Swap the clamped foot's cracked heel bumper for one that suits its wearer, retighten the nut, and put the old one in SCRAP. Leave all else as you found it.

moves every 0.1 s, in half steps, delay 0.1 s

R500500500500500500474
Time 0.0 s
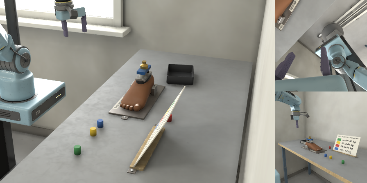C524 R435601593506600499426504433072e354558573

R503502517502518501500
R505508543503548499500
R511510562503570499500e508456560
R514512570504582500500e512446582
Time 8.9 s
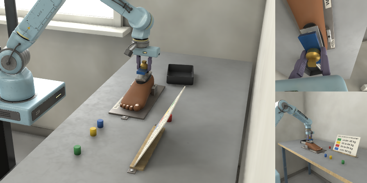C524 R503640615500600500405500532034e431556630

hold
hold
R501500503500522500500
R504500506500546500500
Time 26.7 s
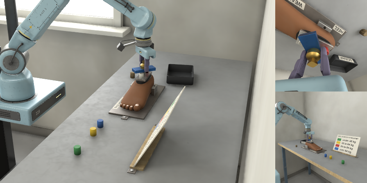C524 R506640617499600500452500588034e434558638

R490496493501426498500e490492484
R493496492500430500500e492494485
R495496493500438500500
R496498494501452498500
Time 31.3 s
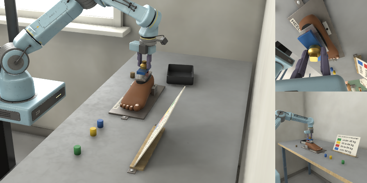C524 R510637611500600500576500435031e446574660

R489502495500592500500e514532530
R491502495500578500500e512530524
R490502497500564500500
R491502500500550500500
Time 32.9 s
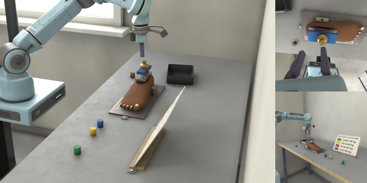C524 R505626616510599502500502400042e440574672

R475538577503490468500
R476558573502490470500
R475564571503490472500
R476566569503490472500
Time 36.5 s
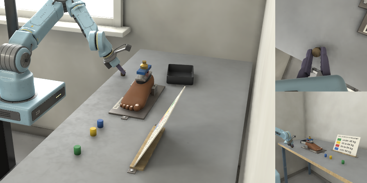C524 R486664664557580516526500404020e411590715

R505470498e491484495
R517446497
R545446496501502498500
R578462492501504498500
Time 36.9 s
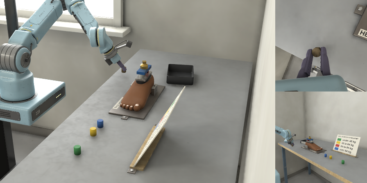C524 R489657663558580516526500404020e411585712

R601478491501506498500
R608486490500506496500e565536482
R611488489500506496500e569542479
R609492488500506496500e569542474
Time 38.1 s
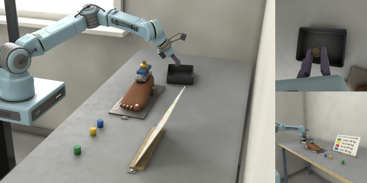C524 R550648657564577509514500401020e447605693

hold
hold
R502524501
R504548500
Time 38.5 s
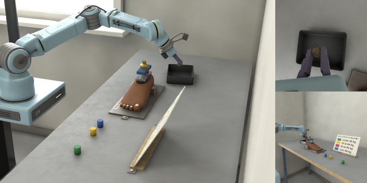C524 R551648657564576509514500401020e447605693

R504560500e508536506
R502554501e507538508
R500544500
R500530500
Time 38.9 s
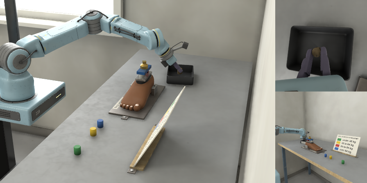C524 R552660657564576509514500401020e449613694

R500516500
R500506500
hold
hold
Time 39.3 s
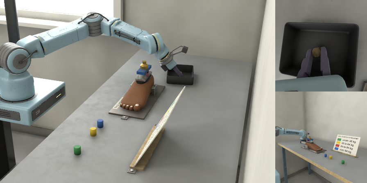C524 R552663657565576509514500401020e449614694

R500506500500500500514
R499504497
R496490496
R489470495
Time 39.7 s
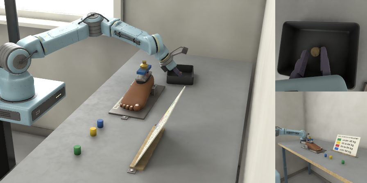C524 R552663656565576509514500401035e449614694

R482452495
R477440497499500502526e481460506
R472430497e477454506
R469430495e473450504
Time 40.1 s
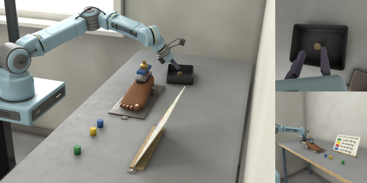C524 R547652656564576509514500401047e447607695

R467424494e471446503
R469428495e472450502
R478444495
R483462498
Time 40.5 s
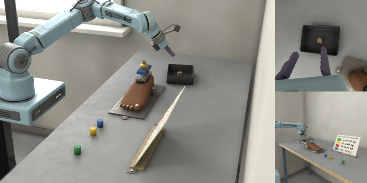C524 R541637654564576509514500401060e441596696

R492480498
hold
hold
hold
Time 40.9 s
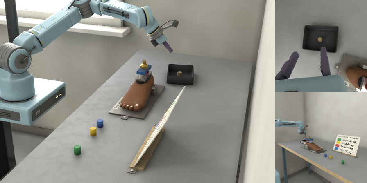C524 R539633654564576509514500401060e438592695

hold
hold
hold
hold
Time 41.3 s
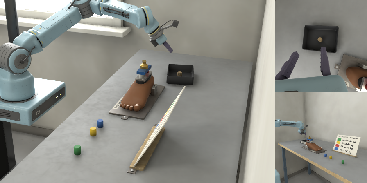C524 R539633654564576509514500401060e438592695

hold
hold
hold
hold
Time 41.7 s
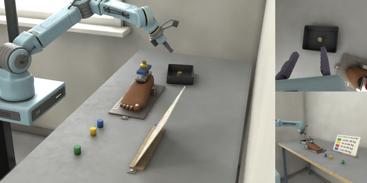C524 R539633654564576509514500401060e438592695

done
